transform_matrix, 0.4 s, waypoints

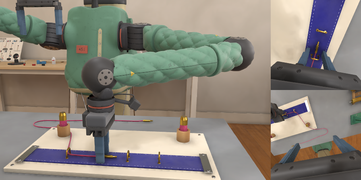R 628 19 341, 0 0 -100, 0 -100 0, 110. L 786 257 27, 1 0 -100, 100 6 1, 40. Camera 1350 447 334, -96 -17 -23, -18 98 0
right matrix: 1.000 0.000 -0.002 0.628 0.000 -1.000 -0.002 0.019 -0.002 0.002 -1.000 0.341; gripper: 0.110
left matrix: -0.062 0.998 0.006 0.786 0.998 0.062 0.000 0.257 -0.001 0.006 -1.000 0.027; gripper: 0.040

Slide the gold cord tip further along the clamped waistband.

right matrix: 1.000 0.000 -0.002 0.628 0.000 -1.000 -0.001 0.019 -0.002 0.001 -1.000 0.341
left matrix: -0.062 0.998 0.006 0.786 0.998 0.062 0.001 0.258 0.000 0.006 -1.000 0.027; gripper: 0.000
